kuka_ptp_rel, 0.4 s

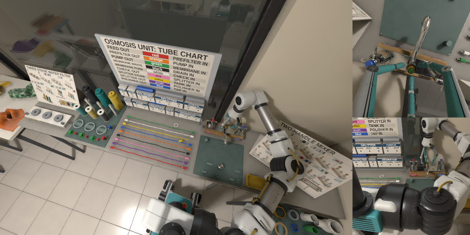R joints 89 32 -76 69 -98 100 134, 647 -143 96, -1 1 -100, 13 99 1, 43, tips 0 -28 199, 24 14 200, -24 14 200. Torso joints 311. Base. Camera 99 17 975, 47 19 -86, 36 -93 -1

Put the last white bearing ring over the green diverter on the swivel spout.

PTP_REL {A1 -0.36, A2 4.88, A3 1.28, A4 8.50, A5 2.28, A6 -5.01, A7 -2.46}
GRIP(42.9)
